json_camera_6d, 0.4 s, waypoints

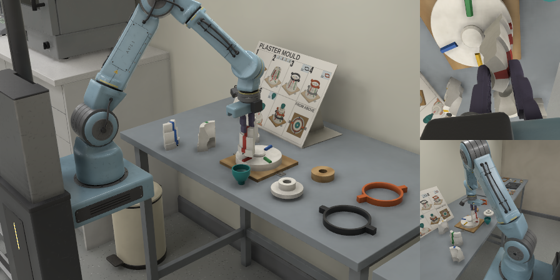R 124 -43 1858, 6 91 42, -78 30 -55, 20. Base. Camera 1714, -4 -91 -41
{"arm": {"position": [0.124, -0.043, 1.858], "rotation": [0.626, 0.291, -0.723, -0.777, 0.303, -0.552], "gripper": 0.020}, "base": [0.000, 0.000, 0.000]}

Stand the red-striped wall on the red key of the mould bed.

{"arm": {"position": [0.130, -0.028, 1.868], "rotation": [0.624, 0.292, -0.724, -0.779, 0.301, -0.550], "gripper": 0.000}, "base": [0.000, 0.000, 0.000]}
